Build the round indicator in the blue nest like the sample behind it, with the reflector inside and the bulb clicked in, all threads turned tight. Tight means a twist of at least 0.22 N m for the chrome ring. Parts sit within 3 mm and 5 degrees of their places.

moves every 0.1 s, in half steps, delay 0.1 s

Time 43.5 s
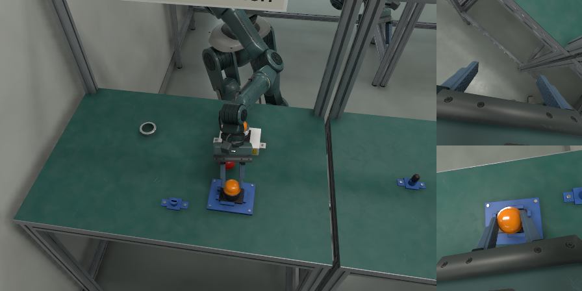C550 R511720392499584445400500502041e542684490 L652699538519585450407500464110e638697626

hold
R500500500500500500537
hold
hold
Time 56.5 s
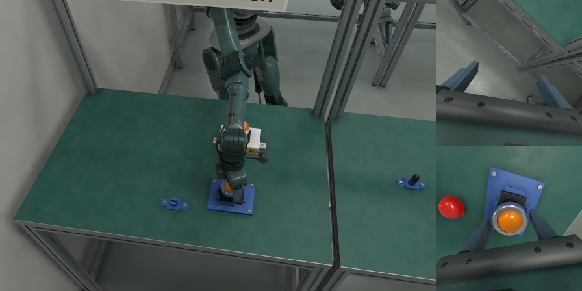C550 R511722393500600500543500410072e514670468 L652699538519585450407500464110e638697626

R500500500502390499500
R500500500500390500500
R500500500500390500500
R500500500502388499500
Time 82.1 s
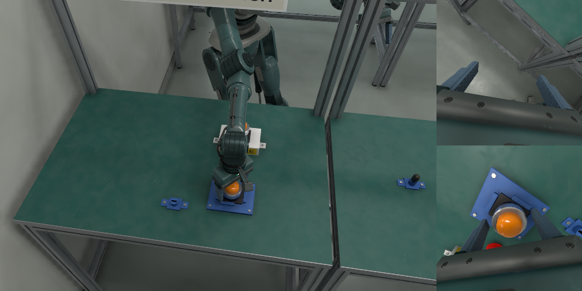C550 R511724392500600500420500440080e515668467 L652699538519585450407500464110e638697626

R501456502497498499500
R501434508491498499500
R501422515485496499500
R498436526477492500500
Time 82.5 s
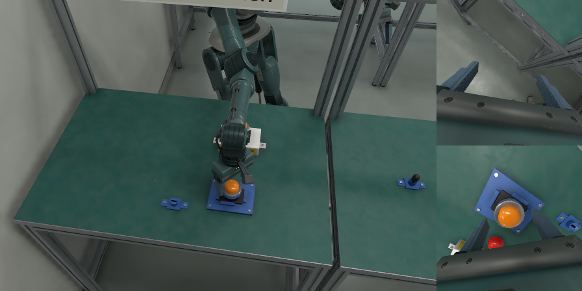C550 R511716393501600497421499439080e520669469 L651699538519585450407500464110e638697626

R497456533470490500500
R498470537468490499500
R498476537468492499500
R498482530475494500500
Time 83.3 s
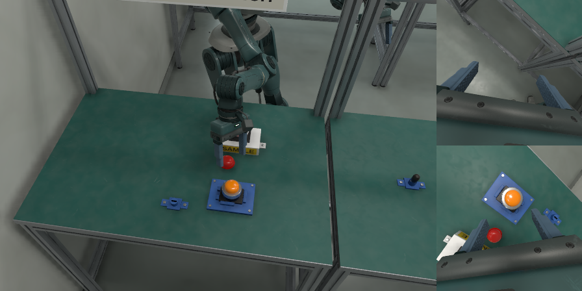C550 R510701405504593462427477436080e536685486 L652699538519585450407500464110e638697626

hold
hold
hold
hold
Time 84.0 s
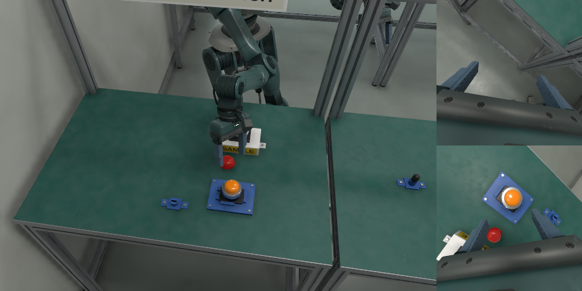C550 R510701405504593463427477436080e536685486 L652699538519585450407500464110e638697626

done
